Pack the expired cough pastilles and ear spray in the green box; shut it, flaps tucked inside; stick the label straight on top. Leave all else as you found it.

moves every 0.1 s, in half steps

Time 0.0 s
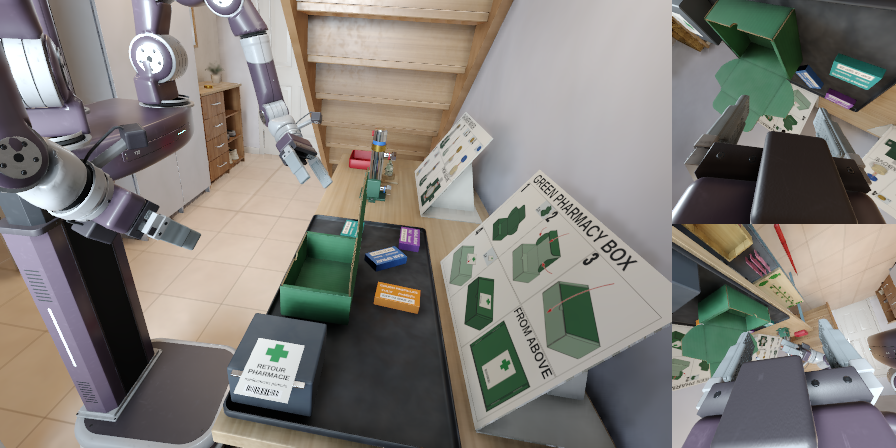C529 R437567365528569566412491547094e412460339 L493575442554554435552539576094e435480479

R498498501 L498498501
R496498498490508513500 L503500510515492508500
R492500496477520532495 L510500528538478523497
R488498495470530546500 L515496542554468533500
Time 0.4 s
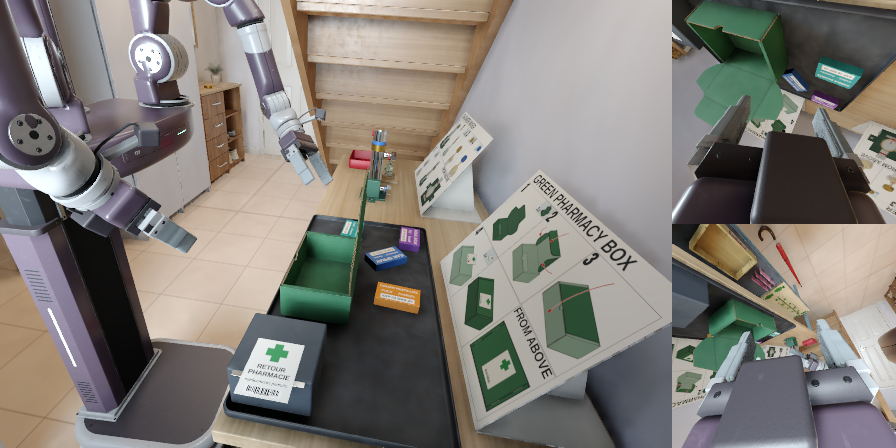C529 R436568364523579557419483556089e412456343 L495575445553569451541530586091e434475477

R486496493472538550497 L516490550556462536497
R488494492472544547500 L520482559554456533500
R489492491474548543497 L527478569550448531496
R489492491474552538500e491474557 L519478581543442532500
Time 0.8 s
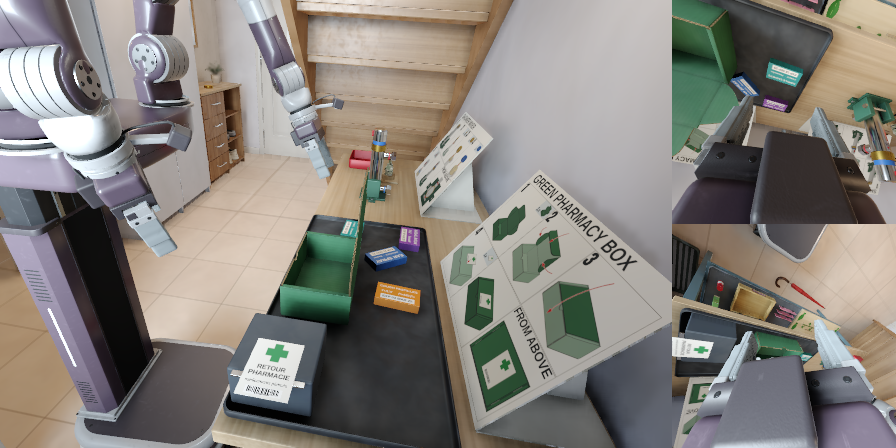C529 R434567362508593535449474582083e413448356 L499572458542591496505502600084e435464469

R491492492472556532496e484480558 L502482592534438534496
R489490493470560523500e477484556 L475492597521438537500
R489488493470562514497e474482550 L448502596504438541496
R489488493472564508500e470486546 L428514589482446544500
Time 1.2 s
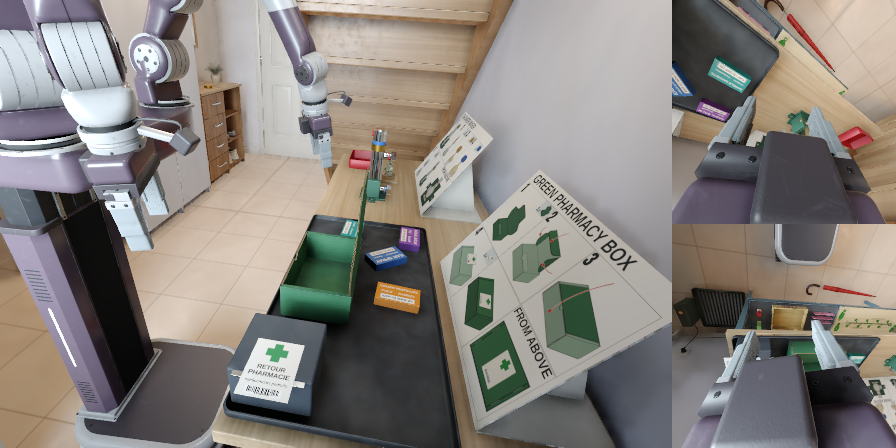C529 R432565360504599512492489599076e408444367 L493571477512598516464489593076e444460471

R492488494473564499500e471488540 L425518576461454541500
R496490495481550495500e478492529 L443514550461470528500
L475504523479486512500
R497500497497506500500
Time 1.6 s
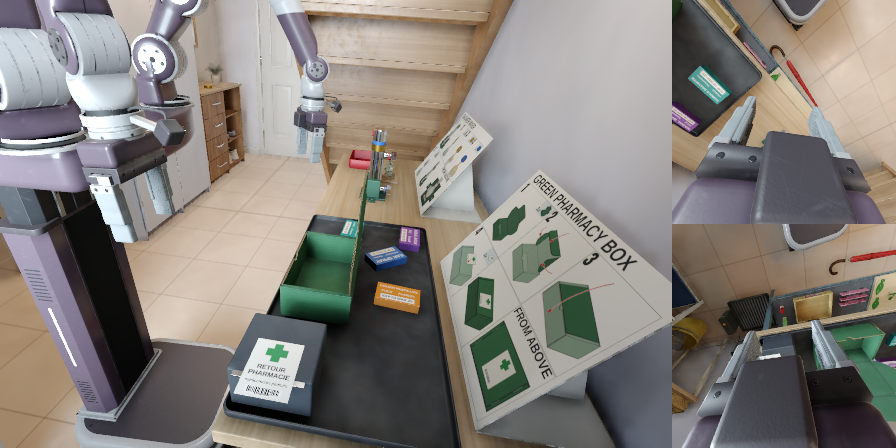C529 R431564360507600499519500598076e403442373 L484574486495600496449501586076e447460484

hold
R497500497 L497498497500500500500
hold
hold
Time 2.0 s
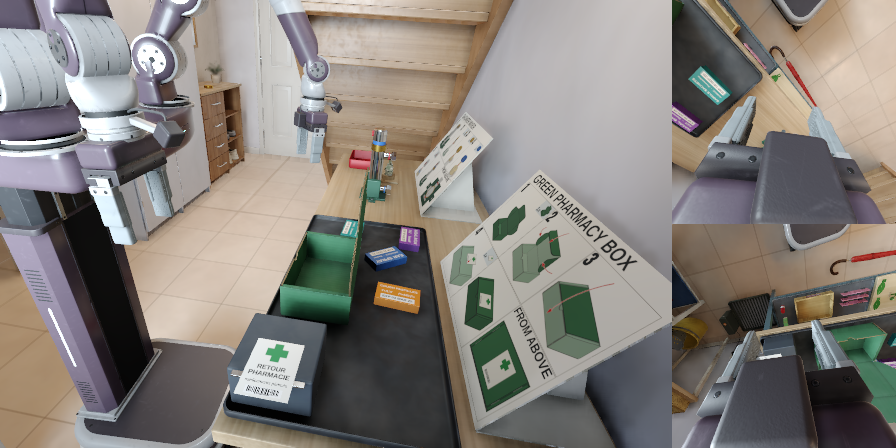C529 R431564359507600498519500598076e404442373 L484574485494600496449500586076e447461484

hold
hold
hold
R497498500 L497498500
hold
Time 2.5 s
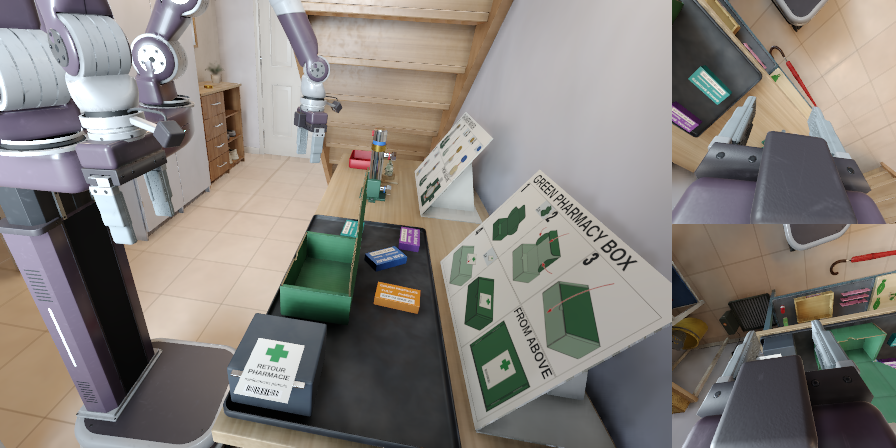C529 R431564359507600498519500598076e404442373 L484574486494600496449500586076e447461484

hold
R497498500
R497498500
B501499500
B507494498
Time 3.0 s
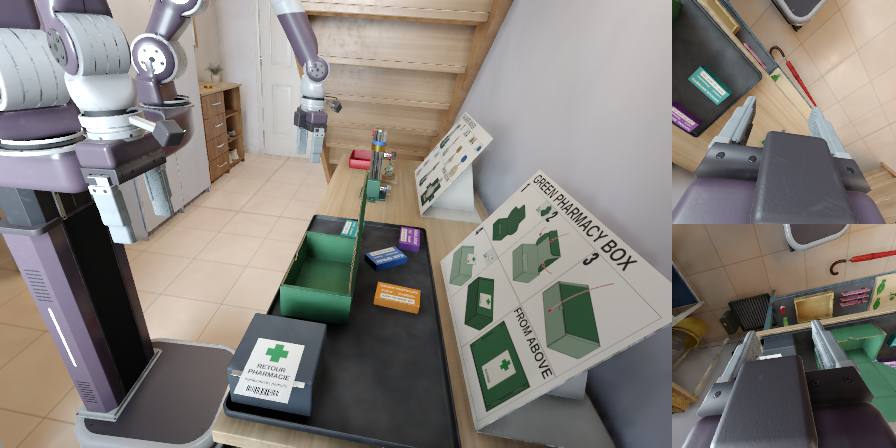C529 R431564359507600498519500598076e403442373 L484574486494600496449500586076e447460484

B519486494
B531476490
B540469487
B544464485
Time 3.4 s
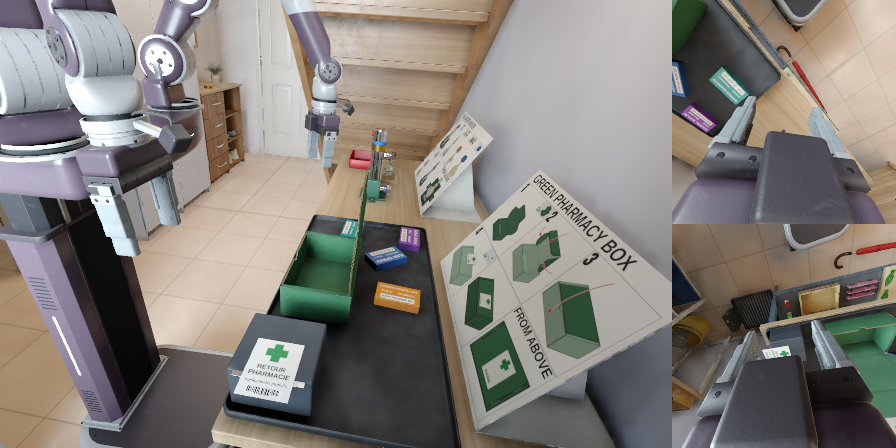C529 R439563348507600498521501598076e412442363 L495574473494600496451501587076e458461472

B545463485
B542466487
B536473489
B525481492
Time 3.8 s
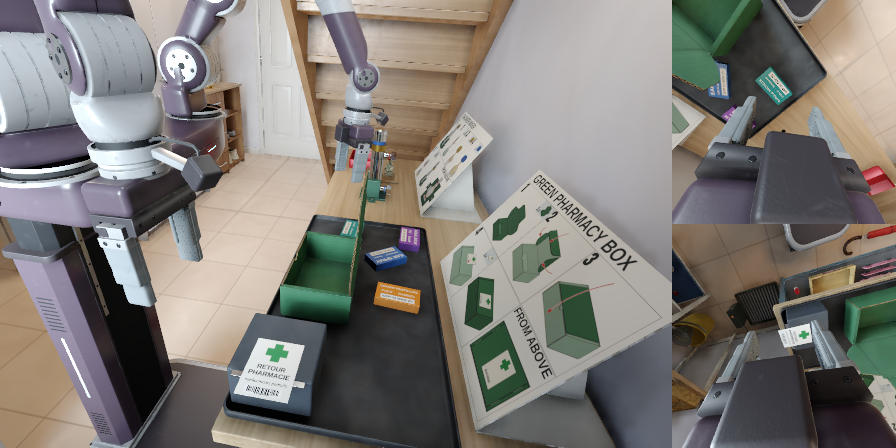C529 R453564329506600498525500597076e425442346 L513574452494600497455500589076e475460453

B512490496
hold
hold
hold
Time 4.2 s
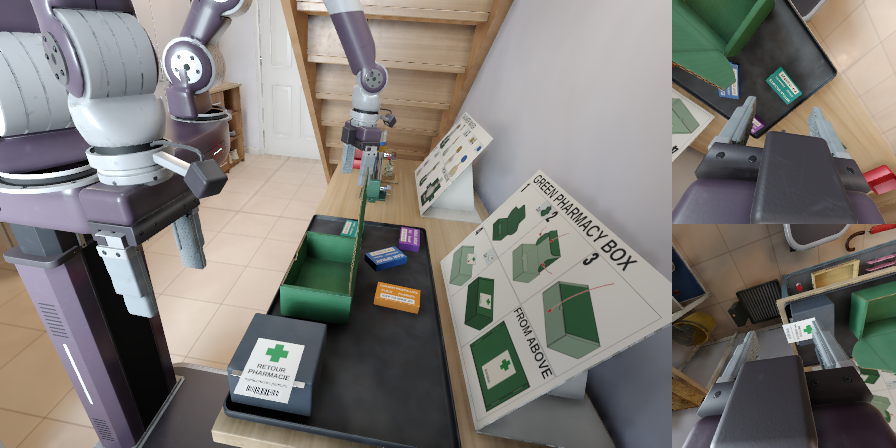C529 R454563327507600498526500597076e427442343 L515574449494600497455500589076e478460450

hold
hold
hold
hold
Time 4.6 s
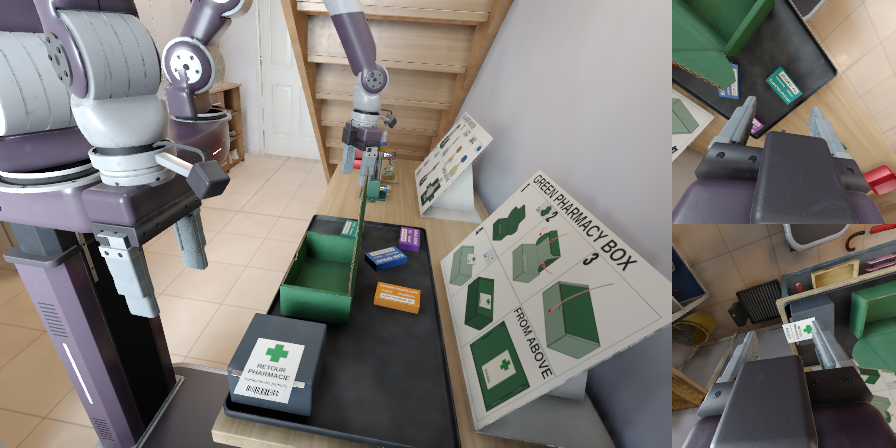C529 R455564326506600498526500597076e427442343 L516574449494600497455500589076e479461450

hold
hold
hold
R519504505497470500500e510506502 L506504498
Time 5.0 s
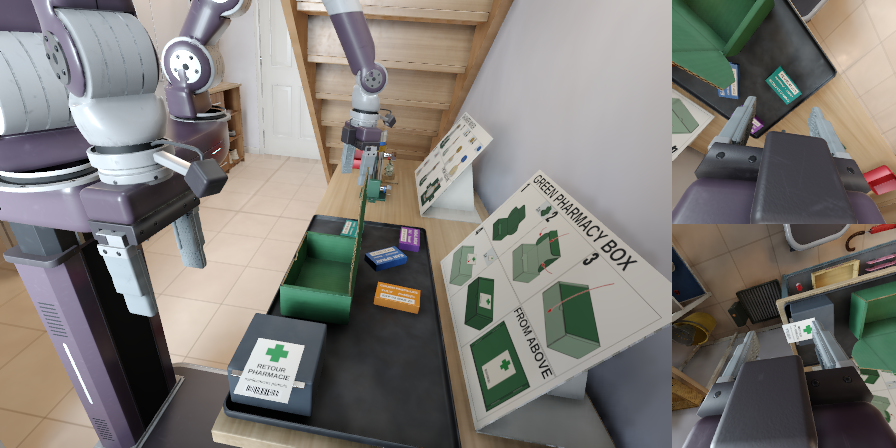C529 R454564327507600498526500597076e427442343 L516574449494600497455500589076e478460450

R540510511494440500500 L513508497
R550512513492426499500 L517508496
R550510513492424499500 L517506496
R548512514492424499500 L516508494
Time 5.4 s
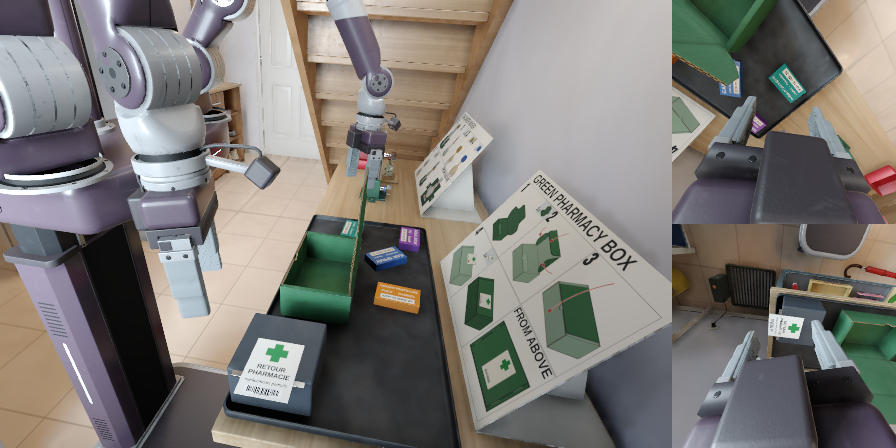C529 R464566329508600496479505598076e434445343 L519576448494600497455500589076e481463449

R547512515493424498500 L515506493
R548512514493424498500 L515506493
R548510514492424499500 L515504493
R548512514492424499500 L516506491
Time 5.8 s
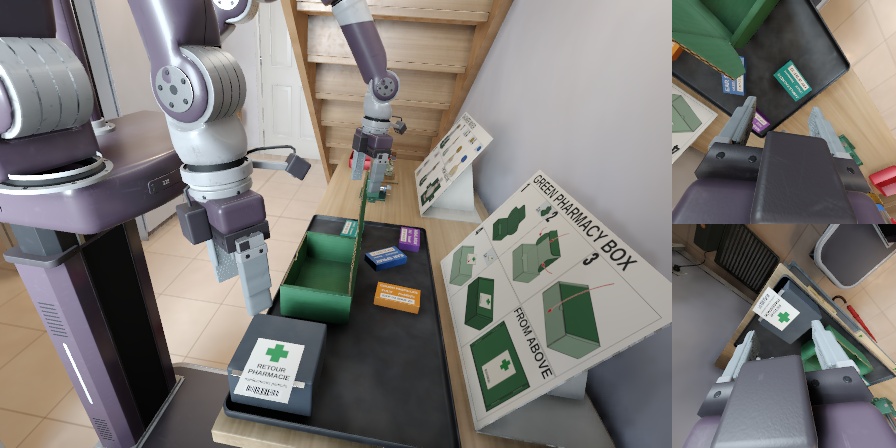C529 R473569331510599496437510577076e441448344 L522577447494600497455500589076e483466449

R550512513493424501500 L515506490
R550512513493426501500 L515504490
R549510511492426499500 L516504491
R549510511492426499500 L516504491
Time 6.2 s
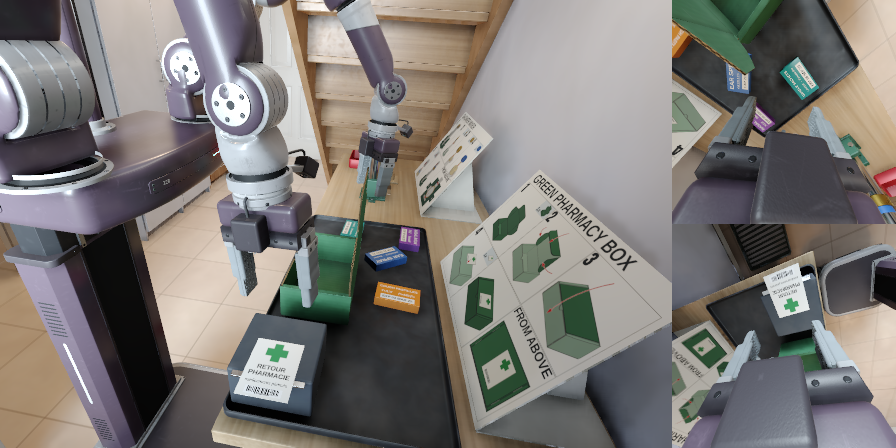C529 R485572334511599496404512525076e448452344 L527579444494600497455500589076e485468447

R549510511493426501500 L514506491
R550512510493426501500 L516506491
R549512508492426499500 L515506490
R549512508490426501500 L515506490
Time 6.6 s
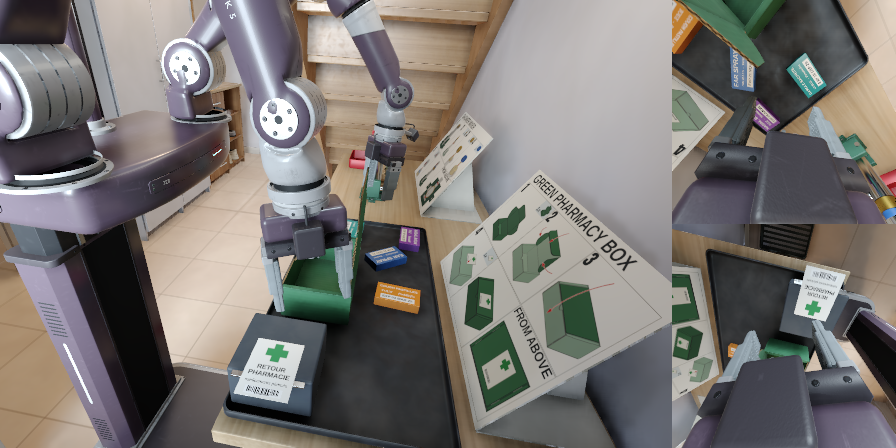C529 R495574336512599497405511472076e455456345 L530580443494600497455500589076e488471446

R548510507490426501500 L514506491
R549510506490426501500 L514506491
R549510506490426501500 L514506488
R549510506491424502500 L512508487
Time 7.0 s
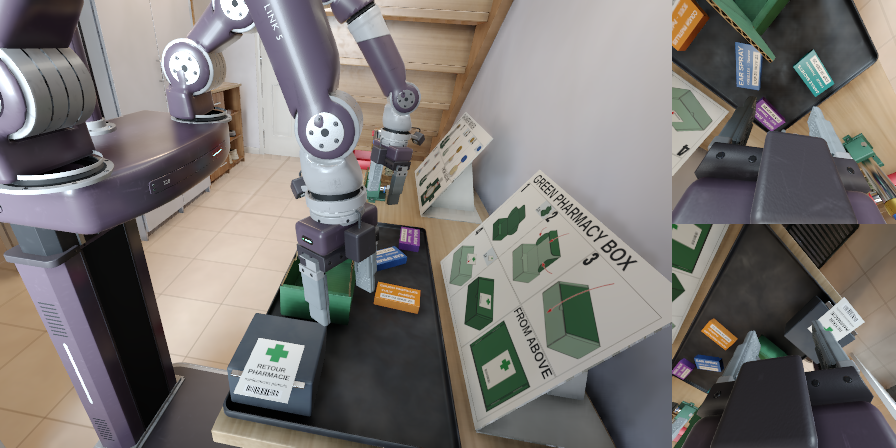C529 R505577337513599497428507431076e462461346 L533582441494600497455500589076e490474445

R549510506491424502500 L511508488
R548512507492426499500 L511508488
R546512511492426499500 L511508488
R546512514490426501500 L510508487
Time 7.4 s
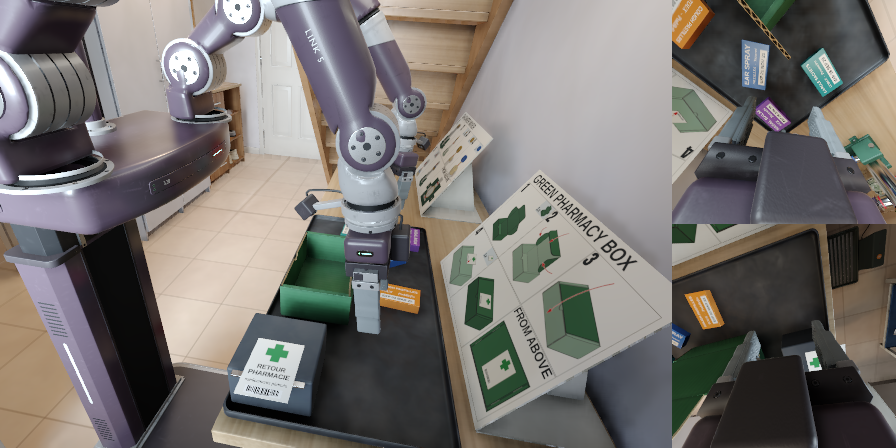C529 R516580339513599498481500402076e468467346 L537584438494600497455500589076e492477443

R544512515490426501500 L507510486
R542514519491426502500 L507510486
R541514521491426502500 L507510486
R535516526490426501500 L506510485
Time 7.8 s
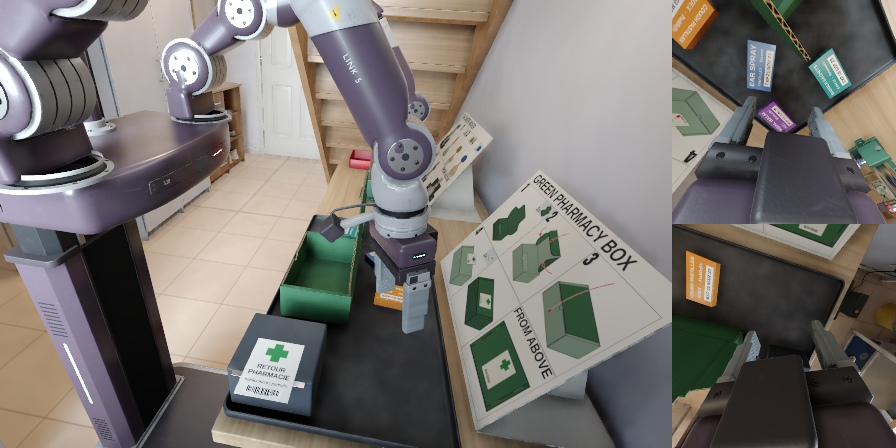C529 R526583343512599498534494406076e473473348 L538586435494600497455500589076e493480442

R531516531492426499500 L506512485
R527516535492426499500 L501512486
R522516539491426502500 L500512484
R518516543491426502500 L500512484
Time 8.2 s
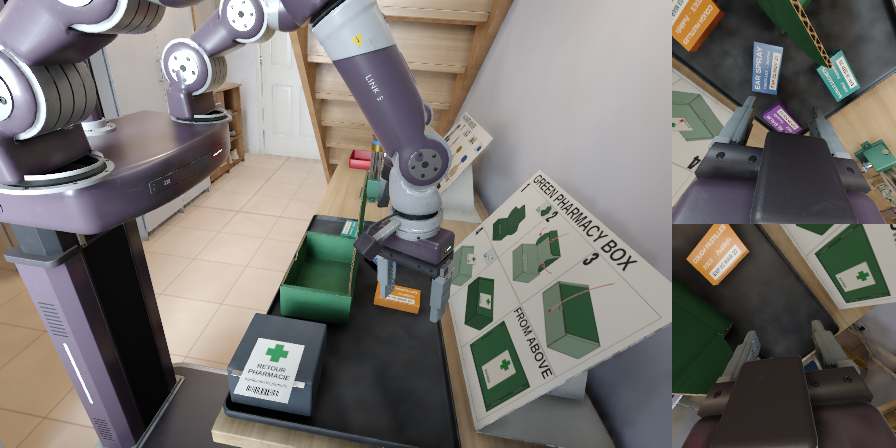C529 R532587350511599499578490438076e477479352 L539589432494600497455500589076e494483440

R515516545493426501500 L498512486500502500500
R513516547493426501500 L497512484
R509516548493426501500 L496512485
R504516549493426501500 L496512485
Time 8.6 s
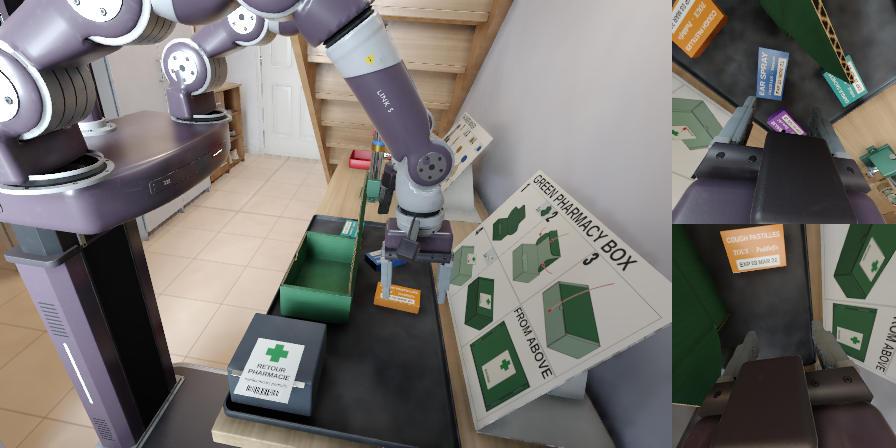C529 R535591359510599499599490487076e480484358 L539592429494600497456500590076e495485438

R501514548493426501500 L496512485
R501514551493424501500 L494512484
R500516550491424502500 L494512484
R500516550491426502500 L493512485
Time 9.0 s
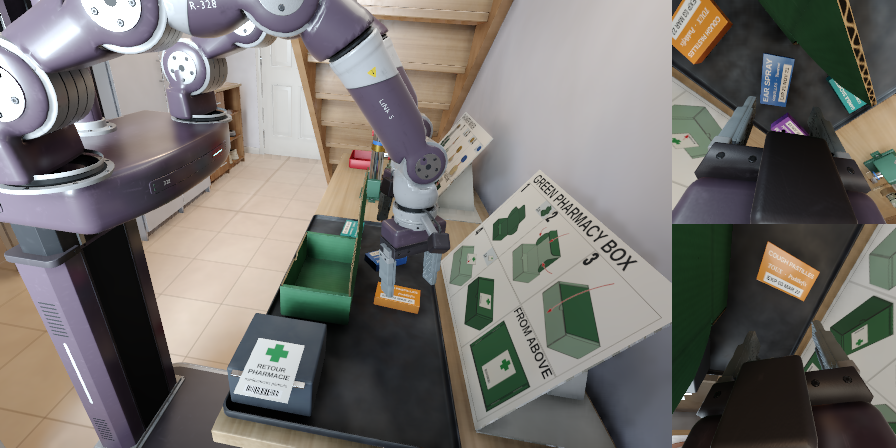C529 R536594370509600499591492541076e481488364 L539595425494600497456500590076e495487436

R498514551494426502500 L493512485
R498514551494426502500 L493512485
R497514549494426502500 L494512484
R497514549494426502500 L494512484
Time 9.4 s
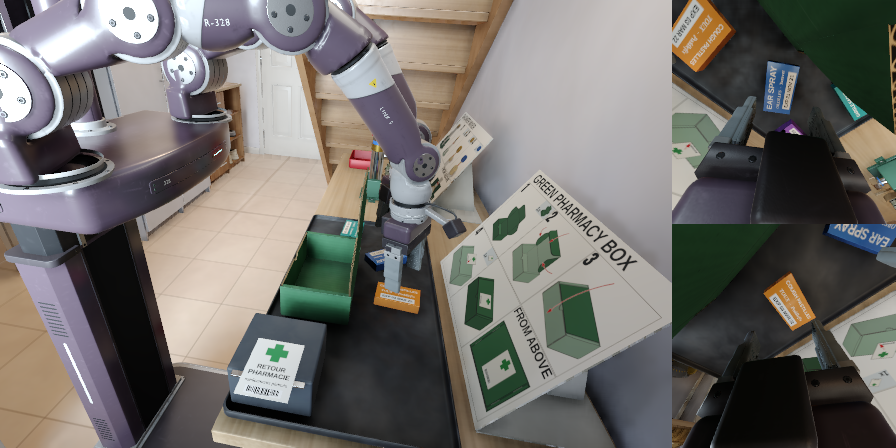C529 R536598380507600498556497582076e482492371 L538598422494600497456500590076e496489434

R497514547494432502500 L494510487
R499508530497456500500 L495506491
hold
hold
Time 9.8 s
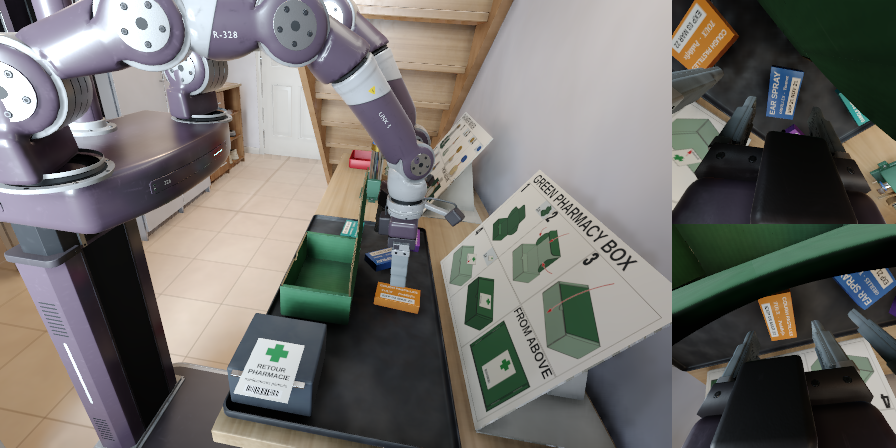C529 R536600387507600498526500596076e482495375 L537600420494600497456500590076e496490432

hold
R499498498500500500500
hold
R499512498 L497512500
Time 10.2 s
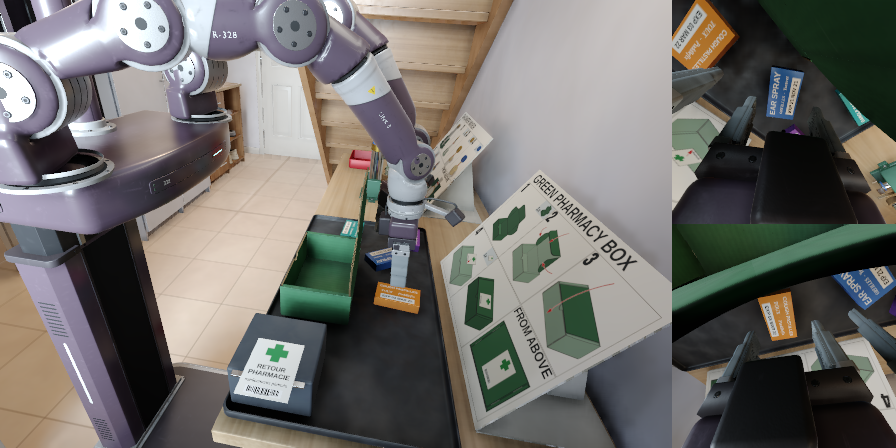C529 R536600387507600498526500596076e482496375 L537600420494600497456500590076e496490432

R499536493 L495536497500498500500
R501554492 L493552495500496500500
R504558492 L493554495
R502550496 L493548498502500499500
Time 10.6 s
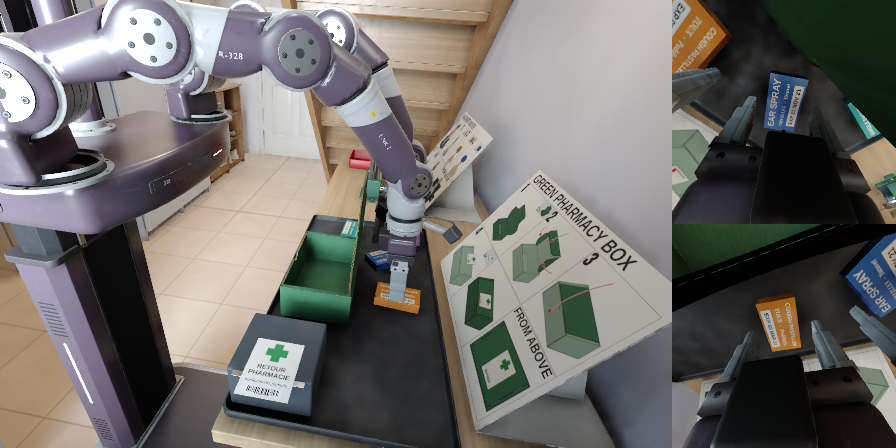C529 R537610386506600498526500596076e484504374 L537609420493600496454500589076e498498432

R500540497 L493538498
R500524500 L496524498
R499510498
R497500500
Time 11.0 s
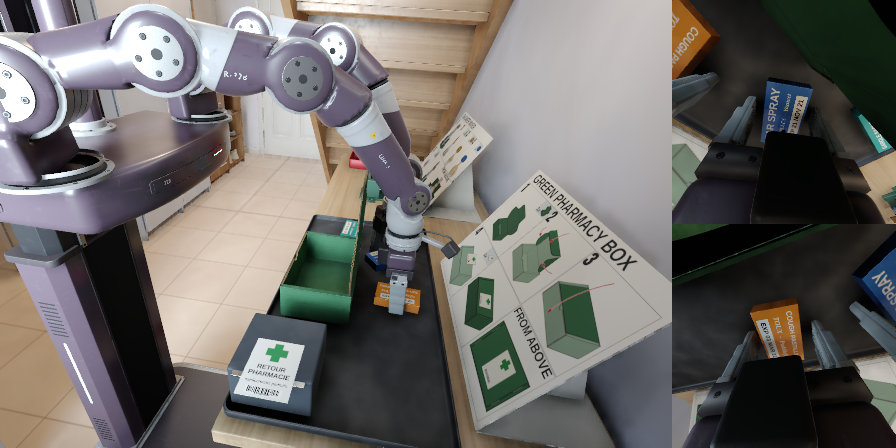C529 R537616385507600498526500596076e485510374 L536615419494600497455500589076e499503431

R497498500500498500500 L497498500
R497498500
hold
R497498500500500500471 L499498498500500500472
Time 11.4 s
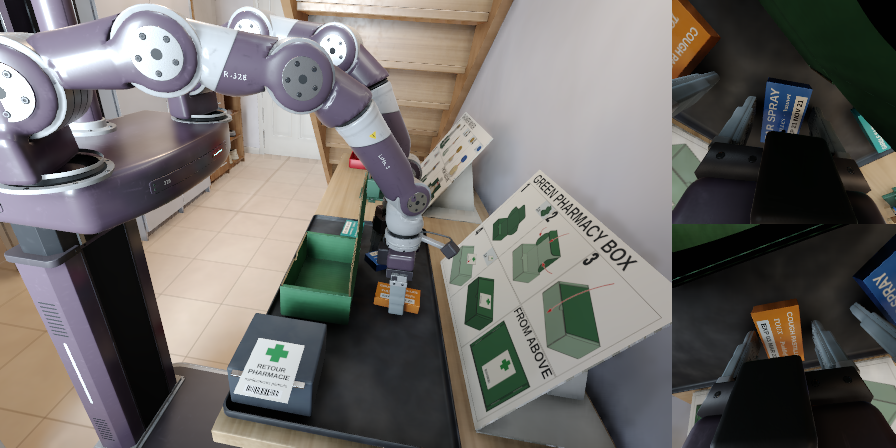C529 R537616385507600498526500597076e485510374 L536615420494600497455500589076e499503431

hold
hold
hold
hold
hold
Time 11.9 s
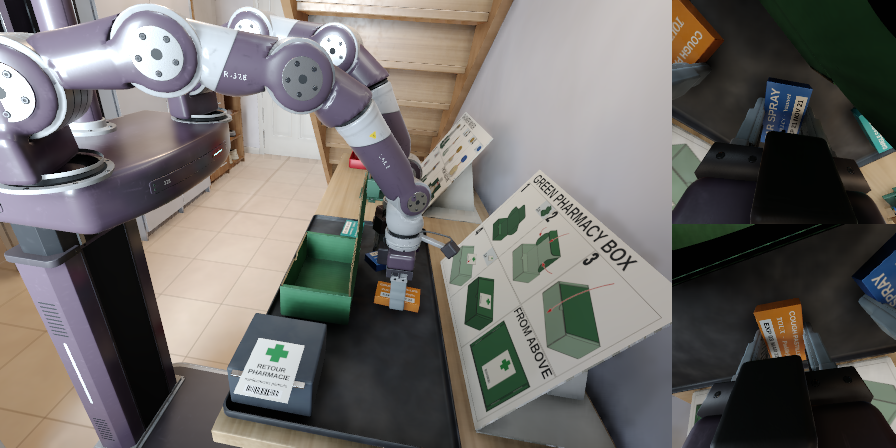C529 R537616386507600498526500597050e485510375 L536615419494600497455500589051e499503431

R495460494500506500500 L498486501
R493426485503514500500 L498476501
R491424468504532499500 L498468501
R487448448504548502500 L497470500
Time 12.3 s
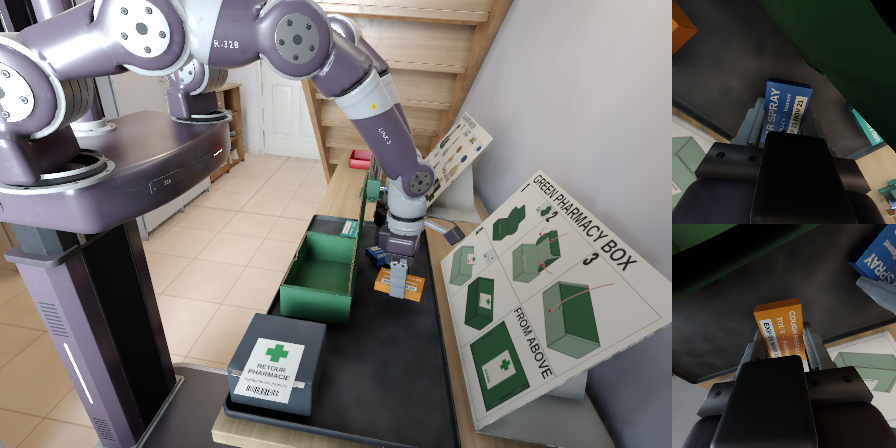C529 R536605383507600499536498593050e483499372 L536612420494600497455500589051e498499431

R490464435505558503500 L498470501500498500500
R490472432507564502500 L501470504500496500500
R490476432506566500500 L501472510500494500500
R489474431504564502500 L499472514500494500500
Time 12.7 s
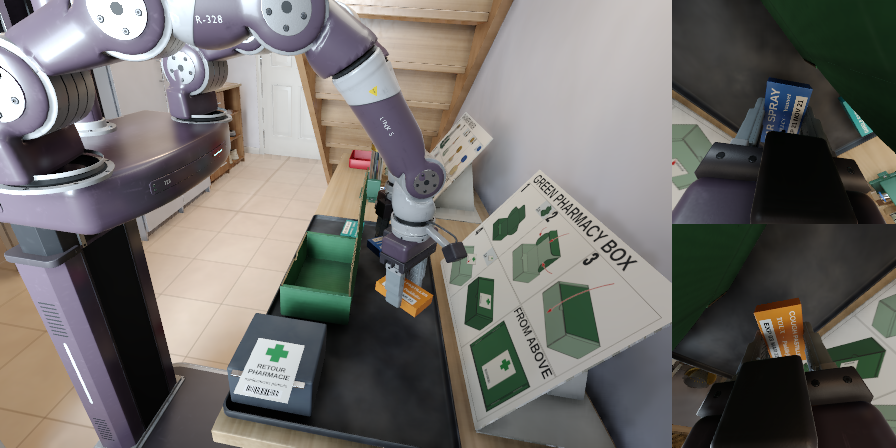C529 R534599367506600501577495564050e482492363 L537605421494600497452500588051e497495432

R487474432504564502500 L499474517500492500500
R487476432504566502500 L498474520500490500500
R486478433505566503500 L499476524500488500500
R485476432505564503500 L499478527501486502500
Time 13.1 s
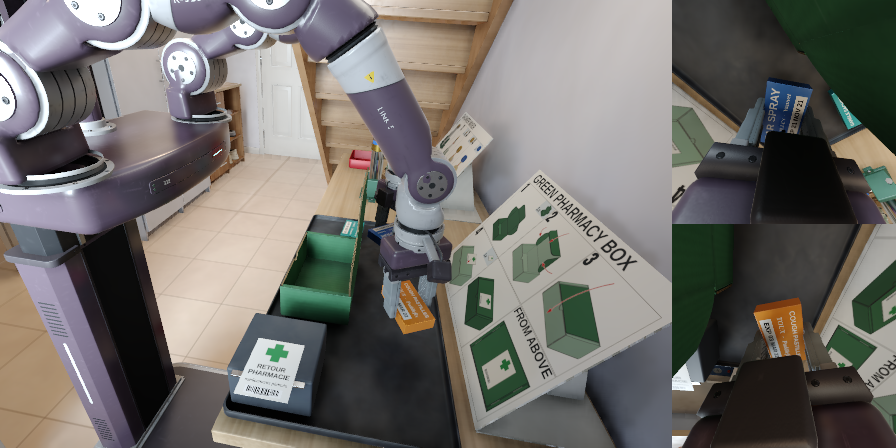C529 R532594353505600502598495521050e481487355 L537601426494600496446500584051e496490435

R482476435504564502500 L500478528501486502500
R480476436504564502500 L500478528500486500500
R473478439504564502500 L498480528500484500500
R468478443505564503500 L496480529500484500500
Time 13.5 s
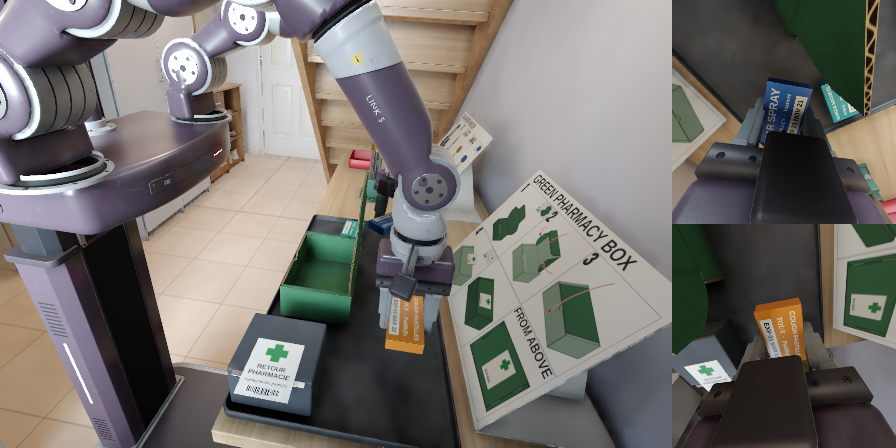C529 R528590340505600503597496474050e478482346 L537597432494600495436500577051e495487439

R462480451504564505500 L493480529500484500500
R455482459504564505500 L492480531502482499500
R446486470504564505500 L486482527502480499500
R441486479504564505500 L482482525500482500500
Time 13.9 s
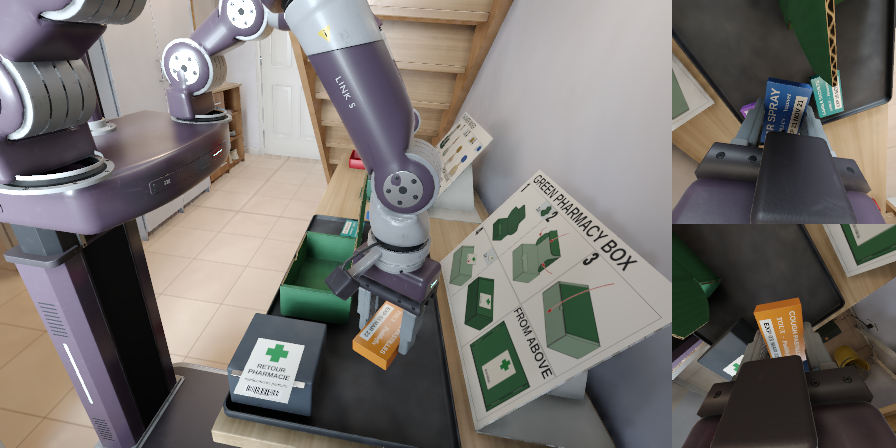C529 R518587332504600504574500433050e473476340 L535593438496600495427500568051e494482443

R436490489504564505500 L478486524501482502500
R433490499504564505500 L474488522501482502500
R434494508504564505500 L471490519500482500500
R435494516504566505500 L469490516500482500500
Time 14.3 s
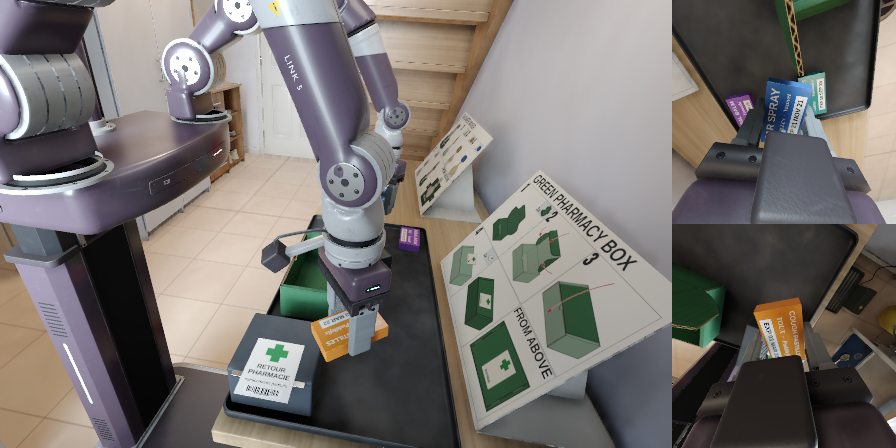C529 R505585332504600505536503407050e467469339 L530591442496600494419500558051e491478446

R437498524504566505500 L466492513500482500500
R440500532504564505500 L465496511500482500500
R449500542504564505500 L464498510501484502500
R457502549504564505500 L462498508501484502500
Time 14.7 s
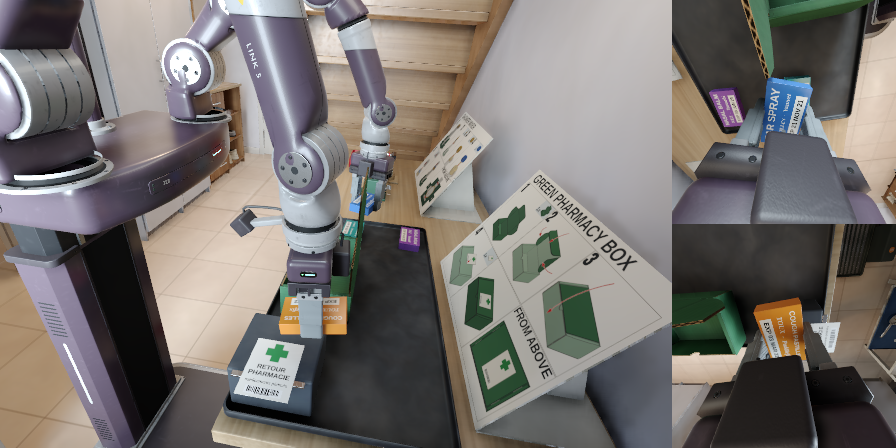C529 R494585340503600505489505401050e463465342 L523590444497600494412500547051e488474448

R470504557504564505500 L463496505500484500500
R479504562504564505500 L463498502500484500500
R487504566505566503500 L462498501500484500500
R494506568505566503500 L463498500500484500500
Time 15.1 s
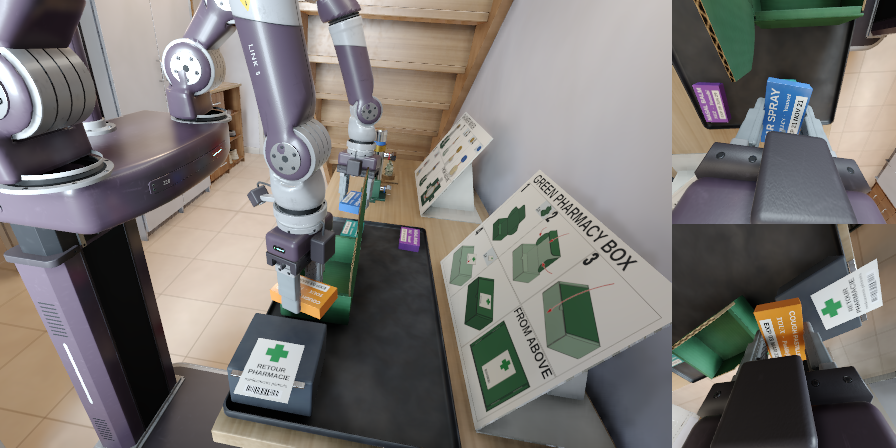C529 R490586351503600505450506414050e463464350 L517590445498600494407500538051e486471448

R500506568504564505500 L463498497500482500500
R505506569504564505500 L465500493501482502500
R511506569505564503500e521506547 L466500487501482502500e495498497
R514508569505566503500e515504524 L470500483500482500500e498492488
